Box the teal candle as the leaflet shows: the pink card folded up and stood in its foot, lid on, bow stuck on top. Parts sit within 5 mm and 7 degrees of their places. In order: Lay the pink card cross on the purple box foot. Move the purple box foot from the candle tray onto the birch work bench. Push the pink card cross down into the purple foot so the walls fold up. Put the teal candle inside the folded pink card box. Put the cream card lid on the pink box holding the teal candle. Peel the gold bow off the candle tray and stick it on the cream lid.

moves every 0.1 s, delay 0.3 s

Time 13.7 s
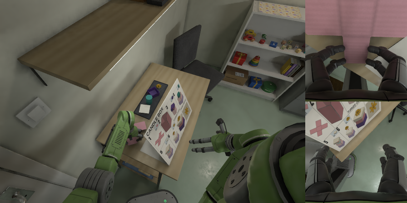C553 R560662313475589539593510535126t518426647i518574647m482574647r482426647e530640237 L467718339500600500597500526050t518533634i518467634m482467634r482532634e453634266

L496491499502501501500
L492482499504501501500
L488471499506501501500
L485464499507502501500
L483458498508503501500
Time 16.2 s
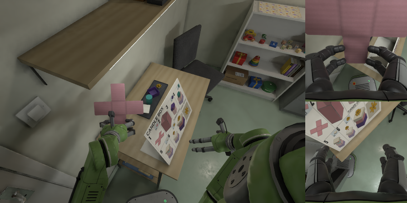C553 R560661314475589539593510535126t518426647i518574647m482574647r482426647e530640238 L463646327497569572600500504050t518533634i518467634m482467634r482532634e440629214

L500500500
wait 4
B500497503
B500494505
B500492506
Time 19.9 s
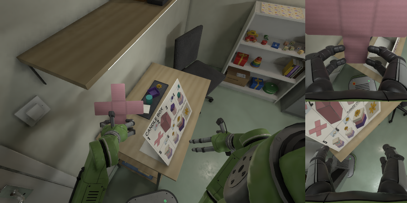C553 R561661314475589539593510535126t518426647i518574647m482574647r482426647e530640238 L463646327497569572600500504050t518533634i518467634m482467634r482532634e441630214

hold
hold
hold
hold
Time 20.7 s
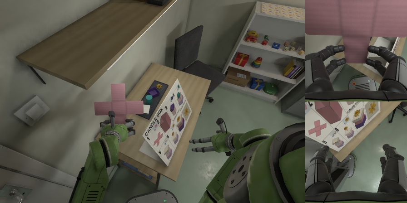C553 R561661314475589539593510535126t518426647i518574647m482574647r482426647e530640238 L463646327497569572600500504050t518533634i518467634m482467634r482532634e441630214

hold
hold
hold
hold
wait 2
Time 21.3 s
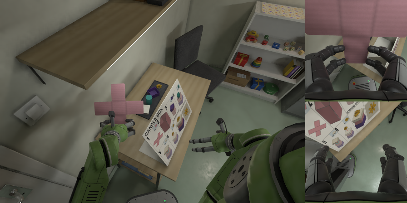C553 R560661314475589539593510535126t518426647i518574647m482574647r482426647e530640238 L463646327497569572600500504050t518533634i518467634m482467634r482532634e440630214

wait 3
B500500501
B497497507
B492491517
B486484530
B481478541
B477472552
B473466561
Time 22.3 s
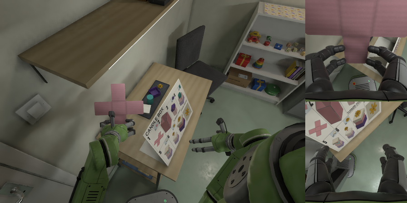C553 R561661313476589539593510535126t518426647i518574647m482574647r482426647e531640237 L464647327497570572600500504050t518533634i518467634m482467634r482532634e442630213

B470462569
B467459576
B466456581
B465455583
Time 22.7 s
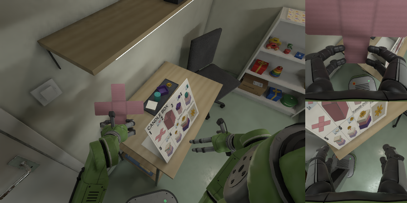C553 R561661313476589539593510535126t518426647i518574647m482574647r482426647e531640238 L464646327497569572600500504050t518533634i518467634m482467634r482532634e441630214

B465455583
B465456581
B466457578
B468460573
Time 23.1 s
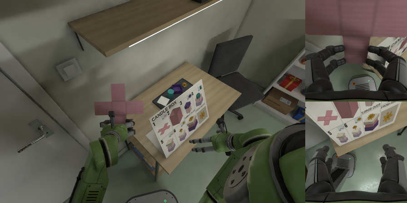C553 R561661314476589539593510535126t518426647i518574647m482574647r482426647e533640238 L463646327497569572600500504050t518533634i518467634m482467634r482532634e444630211

B471464566
B475469557
B479475548
B484481537
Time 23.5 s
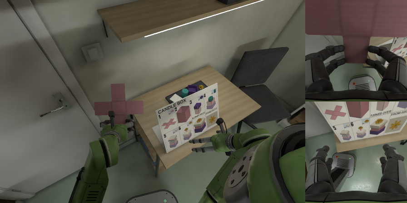C553 R560661314475588540593510535126t518426647i518574647m482574647r482426647e530640239 L463646327497569572600500504050t518533634i518467634m482467634r482532634e440630215

B489487525
B494493512
B498497504
B500496501
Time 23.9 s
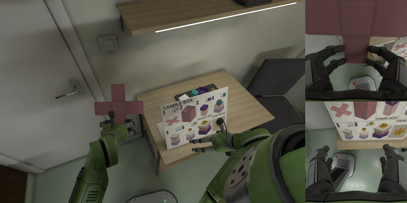C553 R560661314475588540593511535126t518426647i518574647m482574647r482426647e529640239 L463646327497569572600501504050t518533634i518467634m482467634r482532634e439630215

B500491503
B499485505
B498480507
B498476509
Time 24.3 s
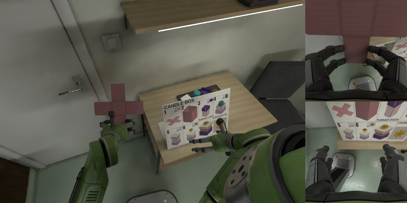C553 R561661314475589539593510535126t518426647i518574647m482574647r482426647e530640238 L463646327497569572600500504050t518533634i518467634m482467634r482532634e441630214

Lm500509497r500493499 B497472511
B497467512
B497463513
B497459515
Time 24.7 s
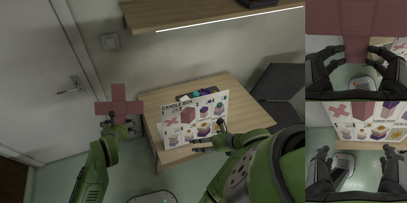C553 R561661314476589539593510535126t518426647i518574647m482574647r482426647e531640238 L464646327497569572600500504050t518533634i518467634m482467634r482532634e441630214

B496455517
B496451518
B496448519
B496445520
